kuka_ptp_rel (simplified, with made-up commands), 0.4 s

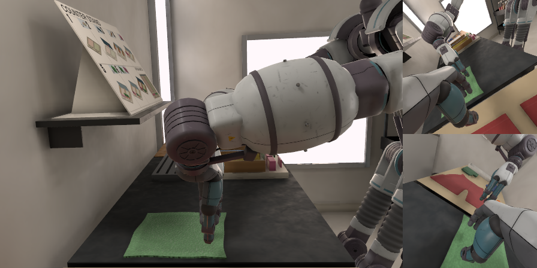R joints 81 -5 -84 66 79 -52 -26, 630 386 85, 0 1 -100, 0 100 1, 62, tips 21 17 153, 30 99 155, 6 99 155. L joints 75 68 -69 66 120 -83 -101, 633 585 125, 1 -1 -100, 1 100 -1, 51, tips 21 -22 153, 30 -94 154, 6 -94 155. Torso joints 527. Base. Camera 597 1208 434, 7 -98 -18, -100 -7 -4

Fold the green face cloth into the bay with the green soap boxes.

R: PTP_REL {A1 -1.56, A2 -0.75, A3 0.03, A4 -2.75, A5 0.06, A6 0.93, A7 -2.59}
R: GRIP(61.8)
